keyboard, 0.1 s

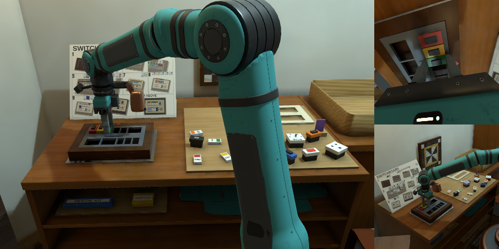R -273 482 933, 0 100 0, -3 0 100, 44. Camera 1318, 0 46 89, 100 1 0

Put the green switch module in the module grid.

> r1 x10
